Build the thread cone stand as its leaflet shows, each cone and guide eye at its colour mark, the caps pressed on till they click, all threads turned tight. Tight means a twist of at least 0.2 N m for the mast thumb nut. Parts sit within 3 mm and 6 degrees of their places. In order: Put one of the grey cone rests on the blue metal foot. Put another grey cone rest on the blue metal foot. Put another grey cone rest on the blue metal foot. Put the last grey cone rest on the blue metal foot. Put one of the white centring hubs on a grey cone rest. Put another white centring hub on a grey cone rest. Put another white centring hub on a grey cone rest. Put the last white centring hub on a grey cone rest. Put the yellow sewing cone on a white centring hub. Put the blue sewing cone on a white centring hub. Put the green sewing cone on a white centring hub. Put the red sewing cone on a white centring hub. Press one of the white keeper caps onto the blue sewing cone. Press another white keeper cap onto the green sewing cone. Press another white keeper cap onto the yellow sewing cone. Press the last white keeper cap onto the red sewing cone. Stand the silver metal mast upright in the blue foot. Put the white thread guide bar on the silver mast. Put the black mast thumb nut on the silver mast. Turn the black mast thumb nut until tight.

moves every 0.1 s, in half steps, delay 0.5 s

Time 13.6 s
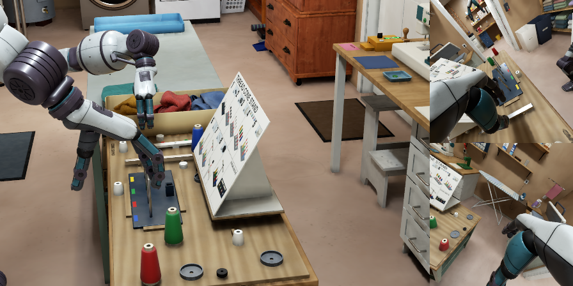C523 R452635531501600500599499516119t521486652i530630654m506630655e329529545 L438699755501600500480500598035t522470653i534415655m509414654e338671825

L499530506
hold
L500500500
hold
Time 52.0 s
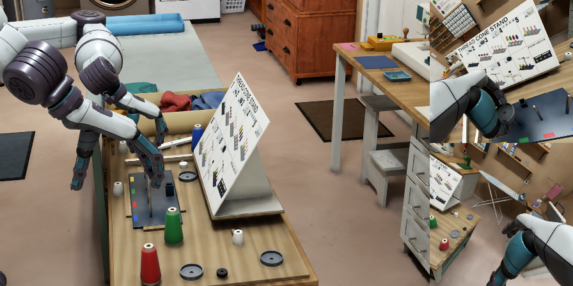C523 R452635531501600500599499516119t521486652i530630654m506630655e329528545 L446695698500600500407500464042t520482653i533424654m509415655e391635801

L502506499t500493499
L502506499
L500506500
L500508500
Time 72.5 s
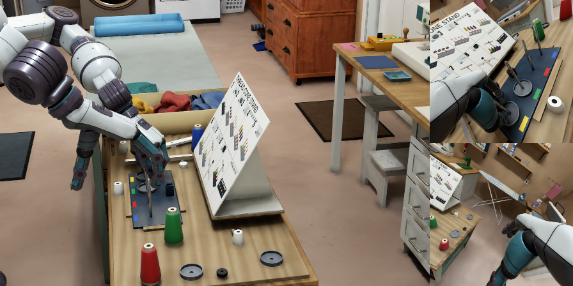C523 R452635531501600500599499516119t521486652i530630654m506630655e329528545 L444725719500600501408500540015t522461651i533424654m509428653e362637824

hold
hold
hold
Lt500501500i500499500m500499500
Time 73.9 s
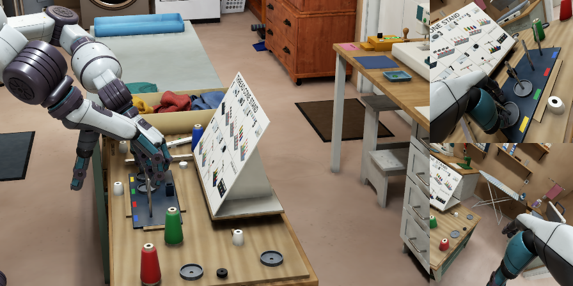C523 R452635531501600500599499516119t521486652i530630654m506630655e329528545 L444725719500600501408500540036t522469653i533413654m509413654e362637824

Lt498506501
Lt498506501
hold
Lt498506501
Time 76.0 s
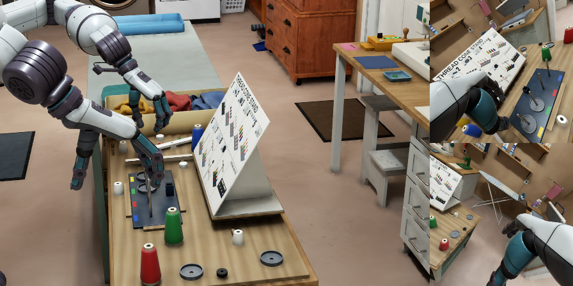C523 R452635531501600500599499516119t521486652i530630654m506630655e329528545 L447688724499600501407499538039t521472653i533412655m509412654e357620827

L555524589500492500500e491510505
L556522591500492497500e494508502
L553528591502492499500e500508500
L552534589502492499500e510514497
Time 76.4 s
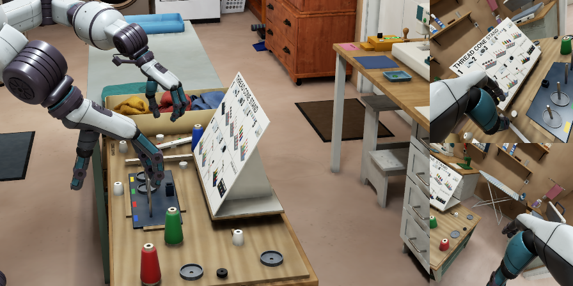C523 R452635531501600500599499516119t521486652i530630654m506630655e329528545 L458688743499600501406499533039t521472653i533412655m509412654e351620829

L555532587502492499500e512512496
L553536588502492499500e513514495
L554534585500492497500e517514492
L550544583499492498500e523520490
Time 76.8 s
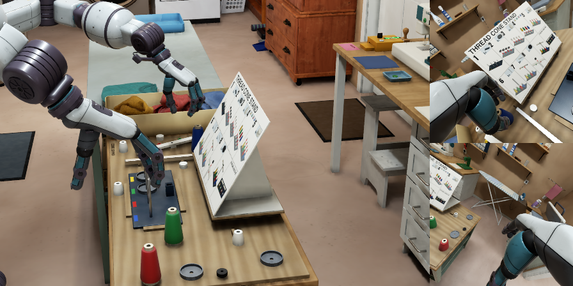C523 R452635531501600500599499516119t521486652i530630654m506630655e329528545 L470693762499600500404499528039t521472653i533412655m509412654e350621830

L551548582502492499500e526520487
L546554576502492499500e527524486
L540558565502492499500e529526485
L529552546e523524487
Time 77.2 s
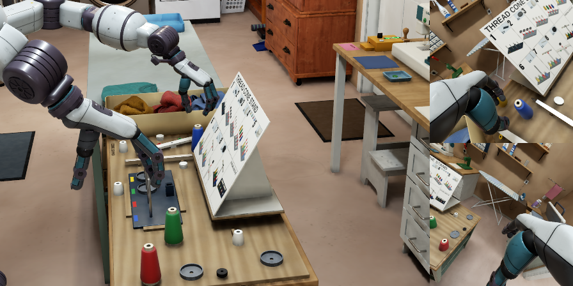C523 R452635531501600500599499516119t521486652i530630654m506630655e329528545 L482700780499600500403499522039t521472653i533412655m509412654e352624829

L514544522e515518490
L505524506500498497500
hold
L499502498
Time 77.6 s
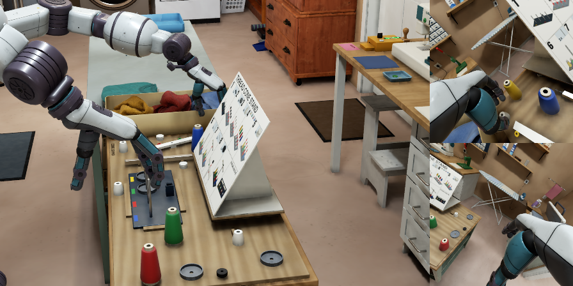C523 R452635531501600500599499516119t521486652i530630654m506630655e329528545 L492710797499600500401499517039t521472653i533412655m509412654e358628826

hold
hold
hold
hold
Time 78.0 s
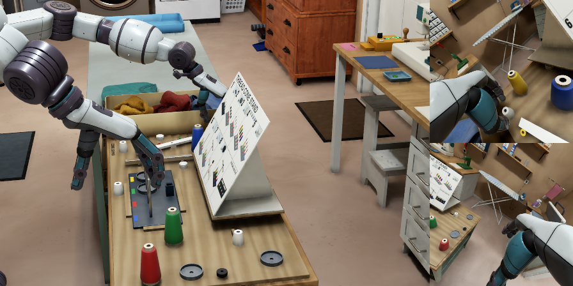C523 R452635531501600500599499516119t521486652i530630654m506630655e329528545 L495718802499600500401499515039t521472653i533412655m509412654e362632824

Ri501500500
Ri502500500m501500500
Ri503500500m502500500
Rm503500500
hold
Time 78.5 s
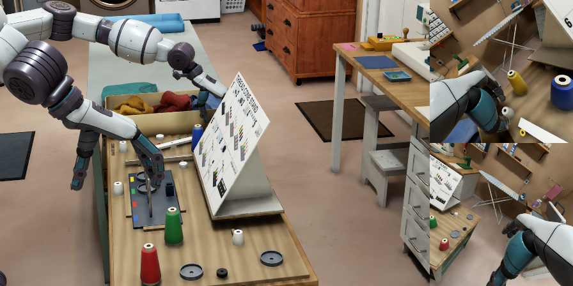C523 R452635531501600500599499516119t521486652i530629654m506630655e329528545 L495718801499600500401499515039t521472653i533412655m509412654e361632824

Ri501500500
hold
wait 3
R500500497500500497500
R502500496502502496500
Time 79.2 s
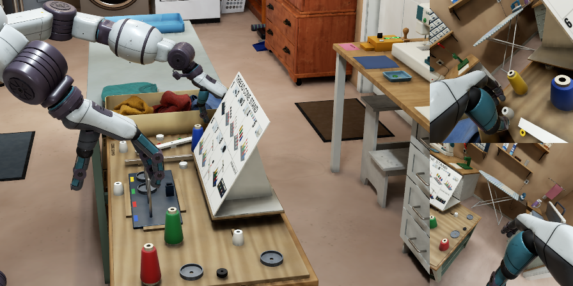C523 R452635531501600500599499516119t521486652i534629654m509630655e329528545 L494718801499600500401499515039t521472653i533412655m509412654e361632824

R502502493505502494500
R501504492505502491500
R501506489504502489500e480518475
R503506488506504488500e480520475
R506506488506504485500e477528467
R506508485508504484500e472534461
R506510482509506483500e470540455
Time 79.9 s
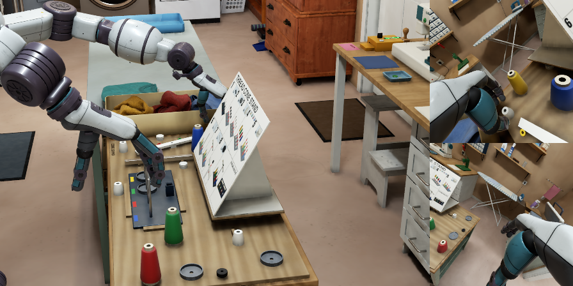C523 R453635530504600501599496515119t521486652i534629654m509630655e327530543 L495718801499600500401499515039t521472653i533412655m509412654e361632824

R508514484509508483500e470546452
R509518485508508481500e469552451
R510520487510508480500e471556449
R511522489510510480500
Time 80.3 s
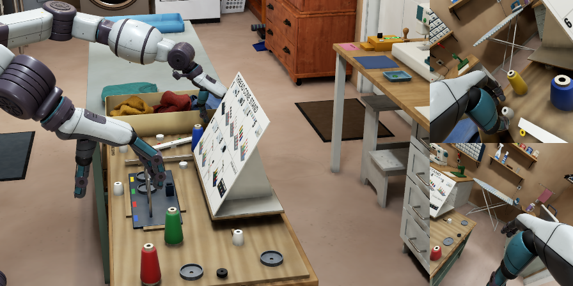C523 R454636528513599505598487512119t521486652i534629654m509630655e323535537 L494718801499600500401499515039t521472653i533412655m509412654e361633824

R513524490509512483500
R515530493509512483500
R518534496510512484500
R520538502510512487500
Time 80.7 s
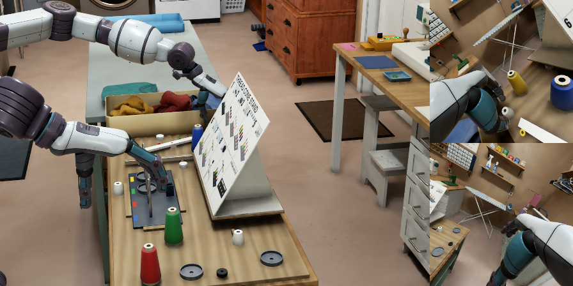C523 R456639525526596510596473506119t521486652i534629654m509630655e317544527 L494718801499600500401499515039t521472653i533412655m509412654e361632824

R522540508507512489500e496582455
R522542516505512491500e500588457
R524544522508512494500e506592459
R527546527508510497500e513592462
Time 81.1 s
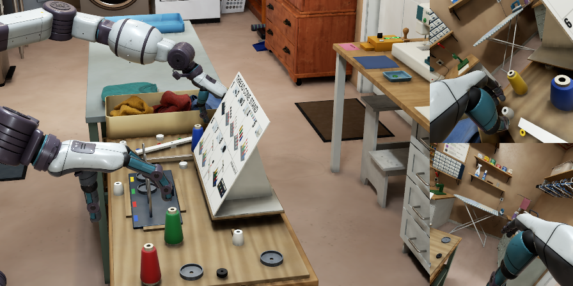C523 R459644523539591514592461496119t521486652i534629654m509630655e311558516 L494718801499600500401499515039t521472653i533412655m509412654e361632824

R528548536506508501500e521590466
R529550546504506502500e531588471
R527550557504504505500e537586476
R526546566503502508500e544582481
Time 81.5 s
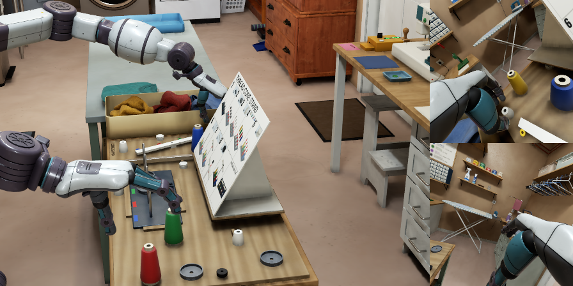C523 R464652524548586516588454485119t521486652i534629654m509630655e310576506 L494718801499600500401499515039t521472653i533412655m509412654e361633824

R523542576500500510500e550578486
R522540584499496511500e557572491
R520536591498492514500e559564494
R515532595497490515500e562560498
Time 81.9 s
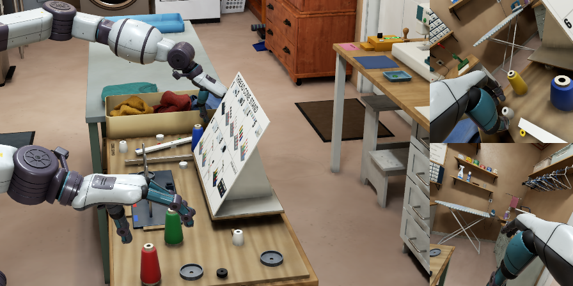C523 R470662531549585518586455477119t521486652i534629654m509630655e315595499 L494718801499600500401499515039t521472653i533412655m509412654e361632824

R509526597495486514500e564550504
R506520599494484515500e568542505
R501518598492482516500e569538510
R498510598491482515500
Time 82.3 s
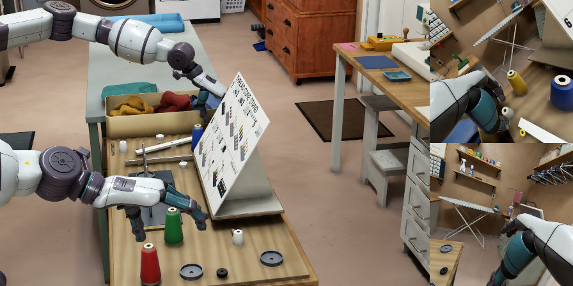C523 R475671547543588519589461477119t521486652i534629654m509630655e325611496 L494718801499600500401499515039t521472653i533412655m509412654e361632824

R493508595491480515500
R488504588491480515500e565520515
R484500584490478513500e562510518
R482496578489478511500e558506518
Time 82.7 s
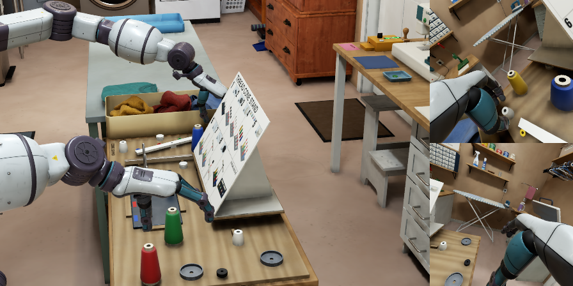C523 R477678567531593520595471487119t521486652i534629654m509630655e339622496 L494718801499600500401499515039t521472653i533412655m509412654e361633824

R480498572489478511500e556502520
R481496563489480511500e549502517
R482494555489482509500e549496520
R481494548489482509500
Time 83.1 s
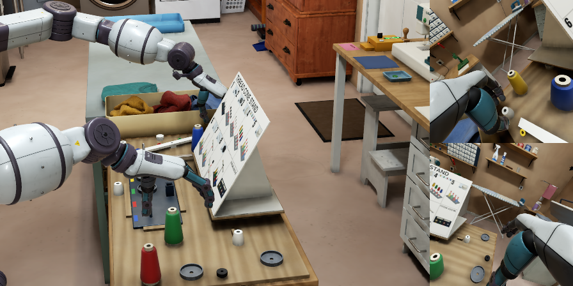C523 R475680587518597517598481502119t521486652i534629654m509630655e353628499 L495718801499600500401499515039t521472653i533412655m509412654e361632824

R481494540491484507500
R484492535492486506500
R485496527492488506500
R489496521494490505500
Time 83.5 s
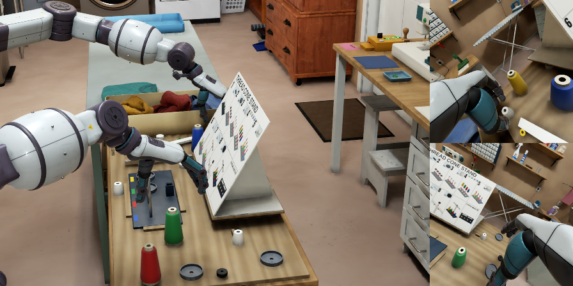C523 R470679602508599511598490519119t521486652i534629654m509630655e365629503 L494718801499600500401499515039t521472653i533412655m509412654e361632824

R490498516497494502500e515492509
R495498509498496501500
R498498504
hold
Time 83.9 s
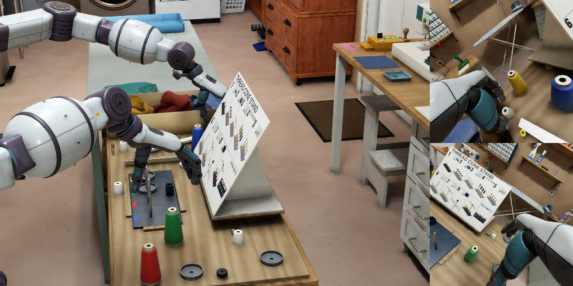C523 R466678611502600504595497530119t521486652i534629654m509630655e372628507 L495718801499600500401500515039t521472653i533412655m509412654e361633825

L500500500
R500500500
hold
R512504499500502500500t500503501i500494501m500497500
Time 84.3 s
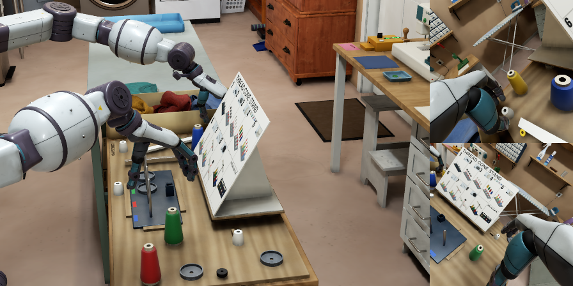C523 R464678615500600500593500536119t521486652i534629654m509630655e375627508 L495718801499600500401499515039t521472653i533412655m509412654e361633825

R533514497500504500500t500506501i500490501m500493500
R558526493500506500500t500510501i500488500m500490500
R578536490497508500500t500511501i500489500m500489500
R589542487499508498500t500511500i500490500m500489500
R591542487499508498500t500511500i500490500m500489500e542512528
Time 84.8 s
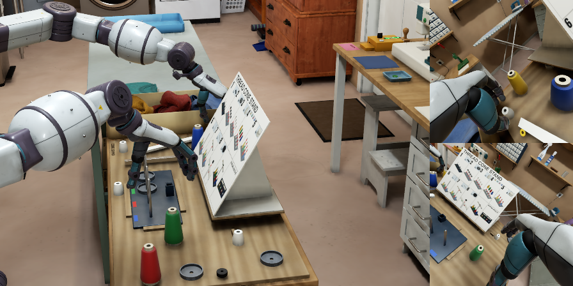C523 R464678615500600501593500536119t521486652i534629654m509630655e376627508 L495718801499600500401499515039t521472653i533412655m509412654e361633825

R590542485499508498500t500511500i500495500m500489500e546508533
R590542488500510497500t500510500i500495500m500490500
R589550487500510497500t500504500i500496500m500495500
R590548488499510498500t500503500m500496500
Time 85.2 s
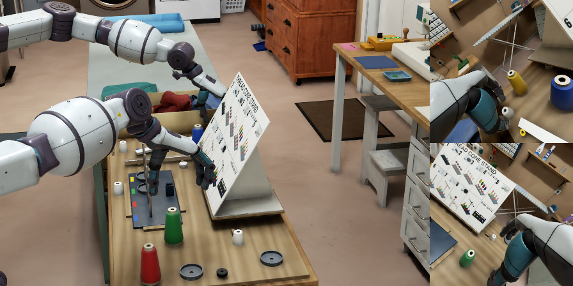C523 R477683613499600500595501531098t522498653i533614655m509619654e381629512 L494718801499600500401499515039t521472653i533412655m509412654e361633825

R589548487499510498500
R587552488500508497500t500510500i500495500m500494499e545518541
R584554488499508496500t500501500i500499500m500499500e543518542
R583556489499510496500m500501500e543522545
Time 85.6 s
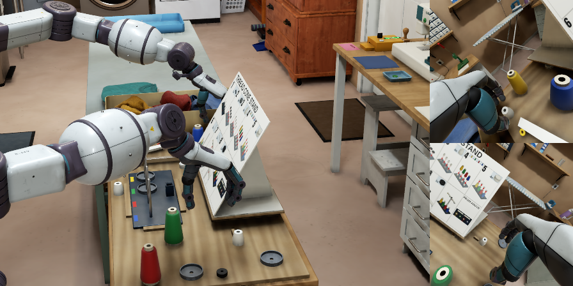C523 R496693610499600500597501525075t522510653i533606655m509606654e391632518 L494718801499600500401499515039t521472653i533412655m509412654e361633824

R575560489498510497500i500502500
R564566491499508498500
R546560494500506497500
R523548494
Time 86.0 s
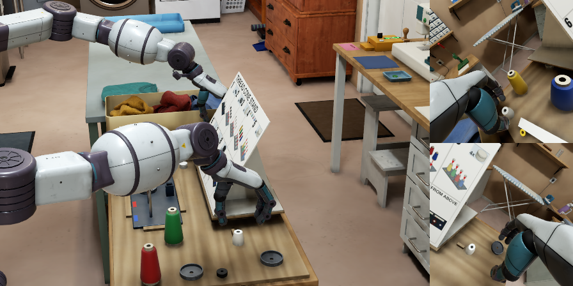C523 R515703608499600500598501519065t522516654i533602655m509601654e401636527 L495718801499600500401499515039t521472653i533412655m509412654e361633824

R508528497499504496500
R500510500499502498500
hold
hold
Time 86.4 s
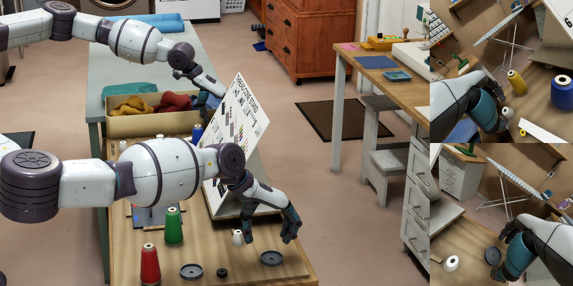C523 R530716606499600500599501513070t521513653i533603655m509603654e410642537 L495718801499600500401499515039t521472653i533412655m509412654e361633824

R500502500
hold
hold
R498506501500500497500
